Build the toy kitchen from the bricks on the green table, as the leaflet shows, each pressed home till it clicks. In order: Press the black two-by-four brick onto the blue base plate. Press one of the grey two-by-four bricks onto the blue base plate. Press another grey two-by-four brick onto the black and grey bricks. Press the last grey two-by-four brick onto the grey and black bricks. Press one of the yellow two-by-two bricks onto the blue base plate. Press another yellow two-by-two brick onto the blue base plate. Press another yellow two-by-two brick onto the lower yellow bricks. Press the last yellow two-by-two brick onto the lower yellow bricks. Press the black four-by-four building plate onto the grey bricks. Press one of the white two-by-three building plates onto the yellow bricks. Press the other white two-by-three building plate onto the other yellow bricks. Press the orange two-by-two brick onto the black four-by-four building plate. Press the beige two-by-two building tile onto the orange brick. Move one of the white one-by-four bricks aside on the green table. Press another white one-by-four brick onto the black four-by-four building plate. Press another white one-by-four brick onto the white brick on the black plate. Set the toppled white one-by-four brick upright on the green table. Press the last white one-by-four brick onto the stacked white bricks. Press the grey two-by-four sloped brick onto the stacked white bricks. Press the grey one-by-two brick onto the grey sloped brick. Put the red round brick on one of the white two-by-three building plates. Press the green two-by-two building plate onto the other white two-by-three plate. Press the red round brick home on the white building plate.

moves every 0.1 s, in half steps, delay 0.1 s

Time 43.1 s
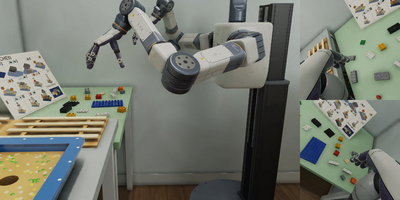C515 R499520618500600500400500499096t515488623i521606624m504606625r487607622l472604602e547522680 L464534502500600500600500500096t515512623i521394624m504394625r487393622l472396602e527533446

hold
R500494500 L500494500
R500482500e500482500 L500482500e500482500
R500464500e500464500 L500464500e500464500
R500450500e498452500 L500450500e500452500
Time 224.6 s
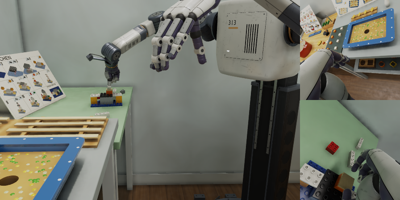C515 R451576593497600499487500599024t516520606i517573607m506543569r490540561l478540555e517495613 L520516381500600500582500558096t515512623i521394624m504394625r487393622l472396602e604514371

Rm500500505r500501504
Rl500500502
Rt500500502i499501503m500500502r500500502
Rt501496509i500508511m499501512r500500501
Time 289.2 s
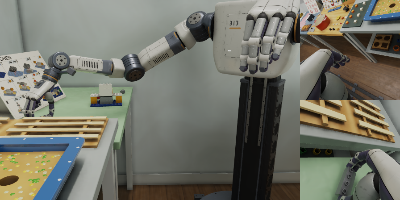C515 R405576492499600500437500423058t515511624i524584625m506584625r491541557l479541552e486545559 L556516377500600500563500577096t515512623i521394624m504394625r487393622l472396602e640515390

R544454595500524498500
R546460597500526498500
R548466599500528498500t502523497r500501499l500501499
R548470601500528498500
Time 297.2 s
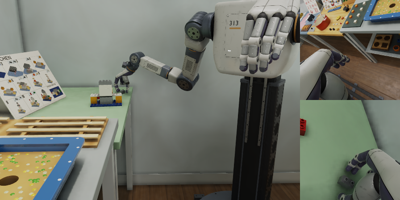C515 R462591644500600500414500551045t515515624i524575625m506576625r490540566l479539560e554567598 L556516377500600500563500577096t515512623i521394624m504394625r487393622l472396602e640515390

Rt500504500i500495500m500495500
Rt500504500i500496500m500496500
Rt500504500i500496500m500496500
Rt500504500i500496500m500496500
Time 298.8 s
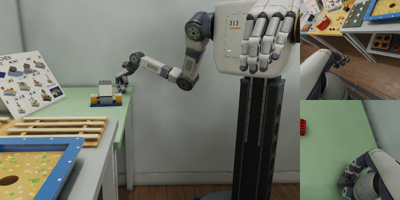C515 R462591644500600500414500551012t515531625i524557626m506559625r490540566l479539559e554567598 L556516377500600500563500577096t515512623i521394624m504394625r487393622l472396602e640515390

Rt502519493i498491496m499492496l501500497
Rt502519493i498489496m499490496r500500497l501500497
R500486500500496500500t502518494r500500497
R500462498500488500500r500500497l500500498
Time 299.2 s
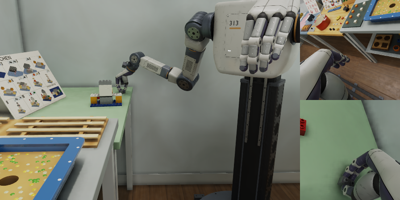C515 R462591644500600500414500550010t515533624i524557626m506559625r490540562l479539555e554567598 L556516377500600500563500577096t515512623i521394624m504394625r487393622l472396602e640515390

R497434488500472500500t502519494r500500497l500500498
R494416474500454500500
R490414461500442500500r500501497l500501498
R489424453500436500500
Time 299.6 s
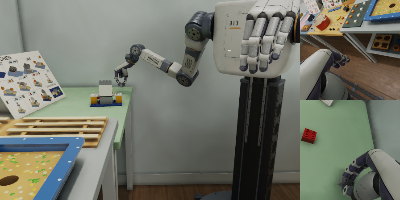C515 R461576640500600501403500525010t515532624i524557626m506558625r491540559l479540553e554560605 L556516377500600500563500577096t515512623i521394624m504394625r487393622l472396602e640515390

R487438447498436500500
R486448443498436502500r499501499l500501499
R486456441498436502500
R486462441498436500500
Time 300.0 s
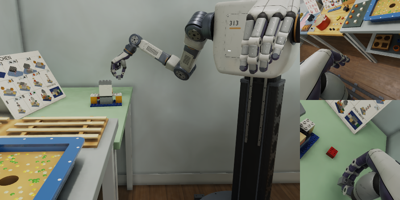C515 R458564627499600500403499476010t515532624i524557626m506558625r490541557l478541552e550554611 L556516377500600500563500577096t515512623i521394624m504394625r487393622l472396602e640515390

R486466441498436500500r500501499l500501499
R484470439498436500500
R484472437500436500500
R484476437500436500500
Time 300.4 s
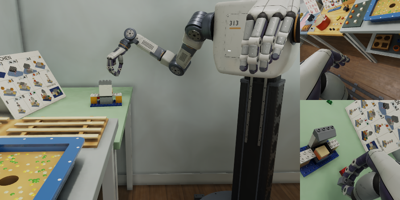C515 R456559616499600500420499441010t515532624i524557626m506558625r490542556l478542551e542548614 L556516377500600500563500577096t515512623i521394624m504394625r487393622l472396602e640515390

R484478435498436500500
R484480433498436500500
R482482429498436500500
R481484425500436500500e451456509
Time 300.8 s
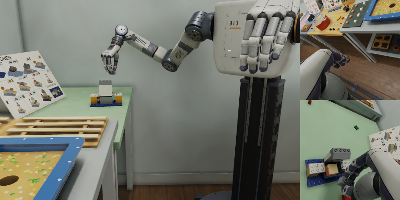C515 R452554601499600499458499409010t515532624i524557626m506558625r490542556l478542551e532543614 L556516377500600500563500577096t515512623i521394624m504394625r487393622l472396602e640515390

R479490417500438500500e451454507
R480498411500440500500e446462497
R483510421498450500500e451480487
R486522443498466500500
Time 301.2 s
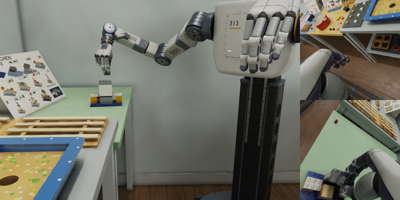C515 R449555584499600499496499400010t515532624i524557626m506558625r490542556l478542551e522535614 L556516377500600500563500577096t515512623i521394624m504394625r487393622l472396602e640514390

R492524469498482500500
R499514488
hold
R500500500500500500500
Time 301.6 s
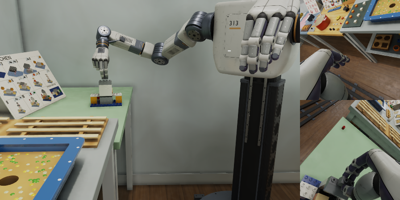C515 R448557582500600499501499400010t515532624i524557626m506558625r490542556l478542551e520535613 L556516377500600500563500577096t515512623i521394624m504394625r487393622l472396602e640515390

hold
hold
R500502500498498500500
R502506500496496500500
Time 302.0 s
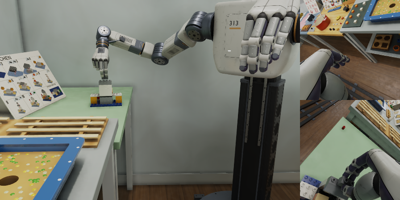C515 R448557582500600498501498400010t515532624i524557626m506558625r490542556l478542551e520535613 L556516377500600500563500577096t515512623i521394624m504394625r487393622l472396602e640515390

R502508500
R500508500
R500506500
hold
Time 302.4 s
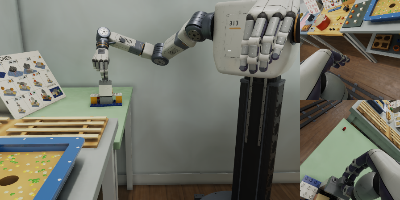C515 R448559582500600497503497400010t515532624i524557626m506558625r490542556l478542551e520536613 L556516377500600500563500577096t515512623i521394624m504394625r487393622l472396602e640515390

hold
Rt503522492i498488495m499490495r500501500
R500506500t503524491i498487495m499489494
R500510500
R500512502t503525491m500489495
R500514502
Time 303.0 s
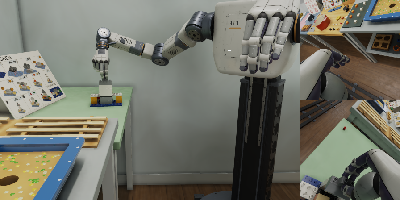C515 R448559582500600497503497400010t515532624i525556625m505558624r490543556l478542551e520536613 L557516377500600500563500577096t515512623i521394624m504394625r487393622l472396602e640515390

hold
R500512502
hold
R500512502500498498500
hold
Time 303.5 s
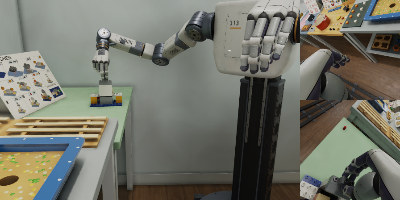C515 R448560582499600497503497400010t515532624i525556625m506558625r490543556l478542551e520536613 L557516377500600500563500577096t515512623i521394624m504394625r487393622l472396602e640515390

hold
R498502502t503519494i497491497m499492497
R500502502t501507498i499497499m500497499
Rt500499500i500501500m500501500
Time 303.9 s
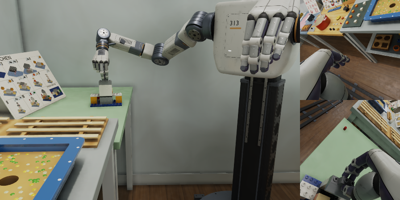C515 R448560582500600497504497400010t515532624i524557626m506558625r490543556l478542551e520536613 L557516377500600500563500577096t515512623i521394624m504394625r487393622l472396602e640515390

Rt500497500i501503500m500503500
R500502502t500495500i500505500m500505500
R500496500t500492500i501511500m500509500r500499502l500498504
R500474500t500496500i499509500m500507500r500498506l500499503
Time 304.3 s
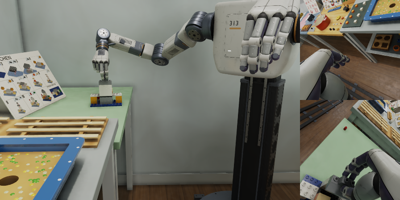C515 R448560582500600497504497400019t515528624i525561626m506562625r490543556l478542551e520536613 L556516377500600500563500577096t515512623i521394624m504394625r487393622l472396602e640515390

R500450500t500499500i499505500m500504500r500499504l501498506
R500428500l500500503e489462511
R500418500t500501500r500500502l500500503e487450515
R500426500l500500502
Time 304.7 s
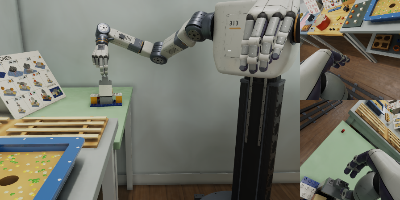C515 R448549582500600497504497400028t515525624i524568626m506568625r490541561l478540556e517530614 L556516377500600500563500577096t515512623i521394624m504394625r487393622l472396602e640514390

R500446500r500500502
R498470498r500500502
Rr500500502l501500501
R500498500
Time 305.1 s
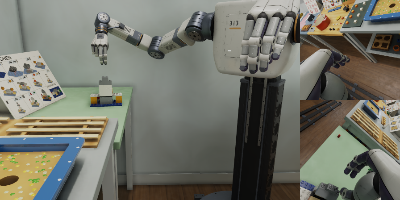C515 R448540582500600497504497400028t515526624i524568626m506568625r490541564l478540558e515527614 L556516377500600500563500577096t515512623i521394624m504394625r487393622l472396602e640515390

Rr500500502
Rr500499501l500499501
Rr500499501
R498502494500502500500
R497504484502502498500
R496508472504504494500e489504491
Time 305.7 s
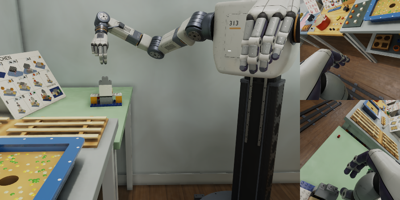C515 R448540581500600497503497400028t515526624i524568626m506568625r490540566l479539560e515527614 L556516377500600500563500577096t515512623i521394624m504394625r487393622l472396602e640515390

R495508458504506492500e481510485
R493508445507508490500e477512481
R494508434509508491500e473510478
R495508424509510489500e472510474
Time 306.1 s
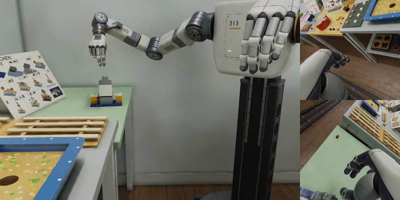C515 R447541572506600501499501400028t515526624i524568626m506568625r490540566l479539560e511529610 L556516377500600500563500577096t515512623i521394624m504394625r487393622l472396602e640515390

R497506414509512491500e468508472
R500500408511514491500e464506468
R502496402512516493500e462504466
R505490396514520495500e460500463
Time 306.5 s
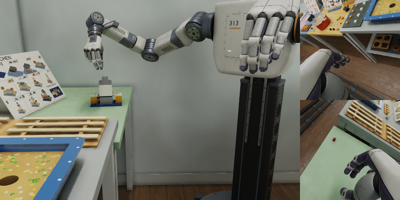C515 R447542555513599508491509401028t515526624i524568626m506568625r490540566l479539560e504530604 L556516377500600500563500577096t515512623i521394624m504394625r487393622l472396602e640514390

R509488394514522497500e460496463
R511484394512524501500e460490463
R515480397510526505500e460484463
R520476401510526507500e464480468
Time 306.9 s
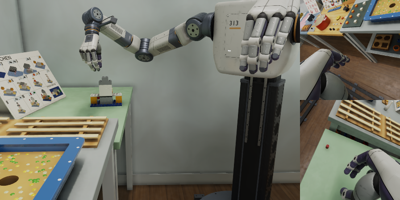C515 R449539534516597516476519405028t515526624i524568626m506568625r490540566l479539560e496527597 L556516377500600500563500577096t515512623i521394624m504394625r487393622l472396602e640514390

R524474407507528508500e466480468
R526474413505530510500e468476470
R527474422501532512500e472472472
R526474432499530512500e477470481
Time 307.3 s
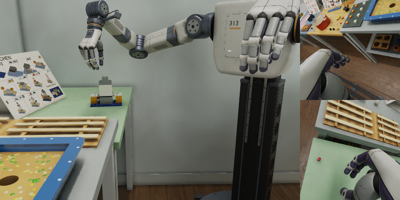C515 R454534516514597518456522413028t515526624i524568626m506568625r490540566l479539560e489522591 L556516377500600500563500577096t515512623i521394624m504394625r487393622l472396602e640515390

R528476440497530512500e479470481
R527478448495530512500e483472485
R525482453491528511500e487472487
R522484461491526511500e490472495
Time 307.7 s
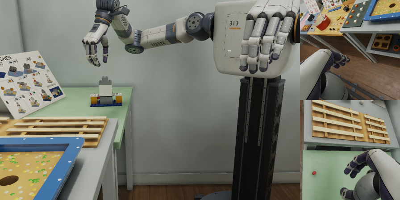C515 R459530505509599514438516424028t515526624i524568626m506568625r490540566l479539560e485516588 L556516377500600500563500577096t515512623i521394624m504394625r487393622l472396602e640514390

R522486469489524509500e494472500
R520486475489522509500e496474502
R517490479490520507500e496476498
R515492483492516505500e496480498
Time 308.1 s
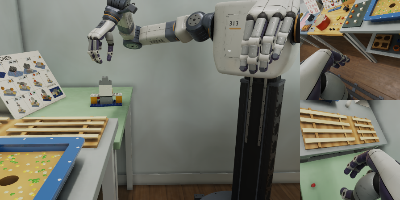C515 R463527498503600506425507434028t515526624i524568626m506568625r490540566l479539560e484510587 L556516377500600500563500577096t515512623i521394624m504394625r487393622l472396602e640515390

R513494489492512505500e500486500
R508494493494510504500e500488502
R506498494494508502500e502490504
R504498496
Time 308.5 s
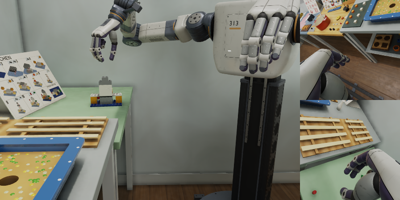C515 R465526496500600501419501441028t515526624i524568626m506568625r490540566l479539560e484508588 L556516377500600500563500577096t515512623i521394624m504394625r487393622l472396602e640515390

hold
hold
R500516500t500495500i500505500m500505500
R500536500
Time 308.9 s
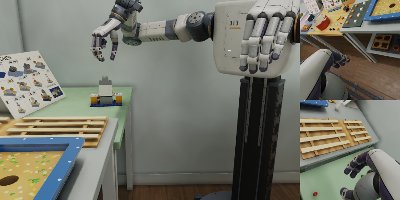C515 R466526495500600500419500442028t515525624i524568626m506568625r490540566l479539560e484508588 L556516377500600500563500577096t515512623i521394624m504394625r487393622l472396602e640515390

R500566500
R498588500m500501500
R500602500500500502500
R500604500
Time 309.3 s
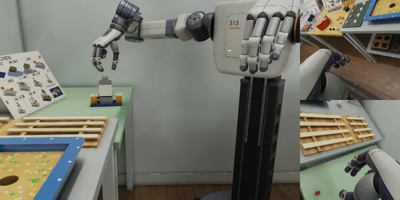C515 R466540495500600500419501442037t515521624i524573626m506573625r490540566l479539560e487504593 L556516377500600500563500577096t515512623i521394624m504394625r487393622l472396602e640515390

R500606500
R500604500
R500606500
R500604502
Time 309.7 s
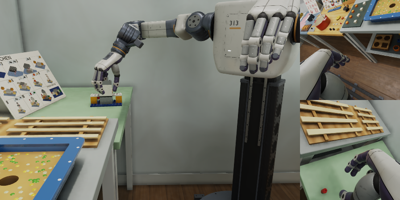C515 R466561495500600500419500442037t515521624i524573626m506573625r490540566l479539560e487507593 L556516377500600500563500577096t515512623i521394624m504394625r487393622l472396602e640515390

R500600502
R502592500
R502574500
R500554500
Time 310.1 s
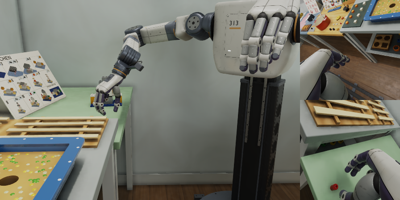C515 R466582495500600500419500442037t515521624i524573626m506573625r490540566l479539560e488515592 L556516377500600500563500577096t515512623i521394624m504394625r487393622l472396602e640515390

R500528500
hold
hold
hold
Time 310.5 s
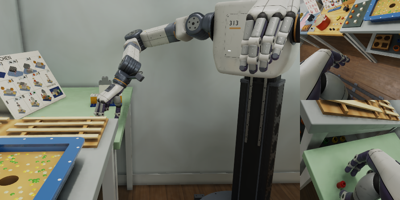C515 R466585495500600500419500442037t515521624i524573626m506573625r490540566l479539560e488517591 L556516377500600500563500577096t515512623i521394624m504394625r487393622l472396602e640514390

R498508502500508500500t500506500i500494500m500495500
R498518504500516500500
R500524502i500493500m500495500
R500524502500506500500t500505500i500493500m500495500
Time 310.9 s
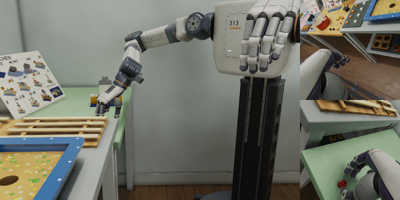C515 R465589496500600500415500448025t515526624i524566626m506567625r490540566l479539560e488520591 L556516377500600500563500577096t515512623i521394624m504394625r487393622l472396602e640515390

R500520500t500504500i500493500m500495500
R502516500t500504500i500493500m500495500e498502496
Rt500504500i500493500m500495500
Rt500504500i500493500m500495500
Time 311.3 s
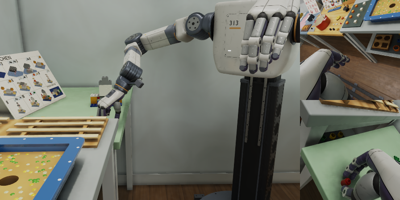C515 R466591496500600500415500448014t515531624i524558626m506562625r490540566l479539560e488521590 L556516377500600500563500577096t515512623i521394624m504394625r487393622l472396602e640514390

Rt500505500i499493499m500495500
Rt500501500i499496499m500495500
Ri499498499m500495500
Rt501507498i499496499m500498499
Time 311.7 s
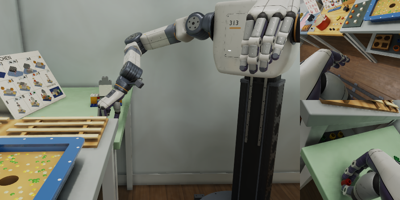C515 R466591496500600500415500448010t514531625i524554626m506557626r490540566l479539560e488521590 L556516377500600500563500577096t515512623i521394624m504394625r487393622l472396602e640514390

Rt502515495i499493497m500497497r500500498l500501498
Rt502517495i498492497m500496497r500500497l501500497
Rm500494497l501501497
R500486502500502500500t502514496r500500497l501501497
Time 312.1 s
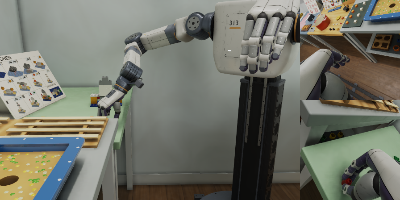C515 R466591496500600500415500448007t515534624i524554626m507558625r490540563l479540557e488521590 L556516377500600500563500577096t515512623i521394624m504394625r487393622l472396602e640514390

R500462506500508500500i498492497m499493497r500500497
R498438524500518500500l500500498
R501424550500530500500r500500497l500500498
R499422574500540500500t502515496l500500498
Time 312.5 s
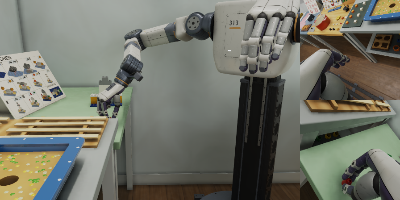C515 R465581501500600500409499458007t515534624i524554626m506558625r490540560l479540554e488512593 L556516377500600500563500577096t515512623i521394624m504394625r487393622l472396602e640514390

R500428590500548500500t502516494i498491496m500492496r500501497l500501498
R500440598500556502500t502518494i497490496m500491496l500501498
R501450604502560502500
R499458606502562500500r499501499l500501498
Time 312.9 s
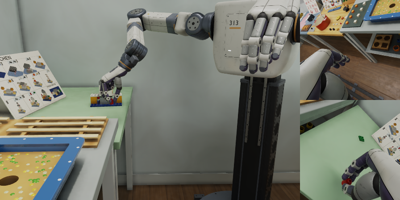C515 R465567522498600500400498499006t514535624i523554626m506558625r491541557l479541552e492486598 L556516377500600500563500577096t515512623i521394624m504394625r487393622l472396602e640514390

R499464606500564500500
R499470606500566500500
R499474606502564500500r500501499
R499480606502564500500
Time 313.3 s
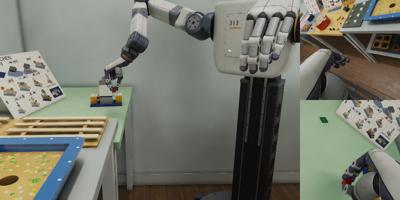C515 R465561543498600501409498542006t514535624i523554626m506558625r490542556l478542551e500469600 L556516377500600500563500577096t515512623i521394624m504394625r487393622l472396602e640514390

R499486608502564500500
R499492610502564502500
R499498612502564500500
R501508614502560500500
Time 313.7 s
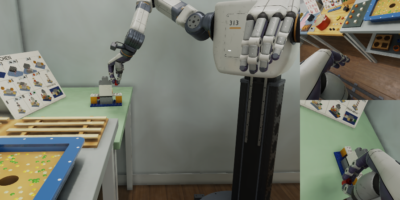C515 R465560563498600502432497573006t514534624i523554626m506558625r490542556l478542550e508460602 L556516377500600500563500577096t515512623i521394624m504394625r487393622l472396602e640514390

R499520614502558500500
R499538604504552500500
R499558586502544500500
R500568562502534500500
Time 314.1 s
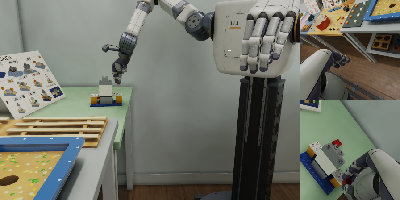C515 R465569585498600503465496594006t514534624i523554626m506558625r490542556l478542550e510460603 L557516377500600500563500577096t515512623i521394624m504394625r487393622l472396602e640514390

R498564534502522500500
R499544512502512500500
R502522502
hold
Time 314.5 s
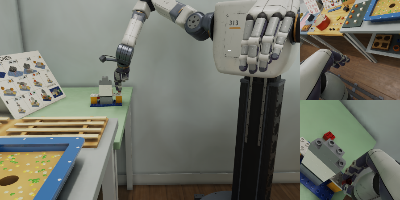C515 R465576588499600504473495596006t514534624i523554626m506558625r490542556l478542550e505467603 L556516377500600500563500577096t515512623i521394624m504394625r487393622l472396602e640514390

hold
hold
R498502498
R498506498
R500510500
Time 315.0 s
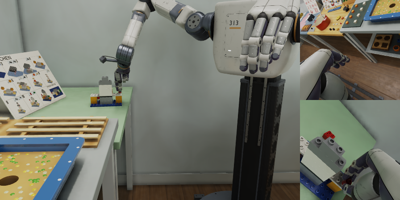C515 R465577588499600505473495596006t514534624i523554626m506558625r490542556l478542550e504467603 L556516377500600500563500577096t515512623i521394624m504394625r487393622l472396602e640514390

R504510504
Ri498490497m499490495r500501500
hold
hold
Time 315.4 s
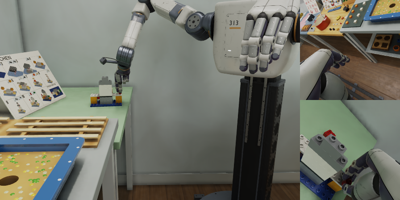C515 R465578588499600505473495596006t514534624i524554626m506558625r490543556l478542550e504468603 L556516377500600500563500577096t515512623i521394624m504394625r487393622l472396602e640514390

hold
R500496500
R500492500
R498492498
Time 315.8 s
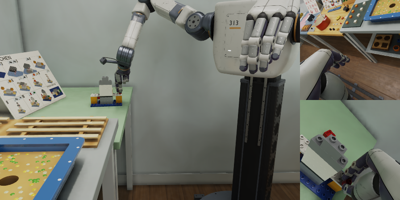C515 R465578588499600505473495596006t514534624i524553626m506557625r490543556l478542551e504467603 L556516377500600500563500577096t515512623i521394624m504394625r487393622l472396602e640514390

hold
R498502498
R498506498
R500506500
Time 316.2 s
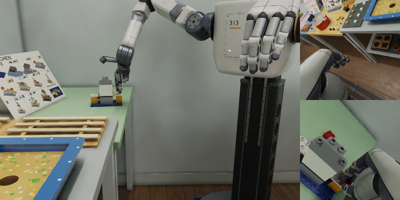C515 R465577588499600505473495596006t514534624i524553626m506557625r490543556l478542551e504467603 L556516377500600500563500577096t515512623i521394624m504394625r487393622l472396602e640514390

hold
hold
hold
R500498500
R500496500
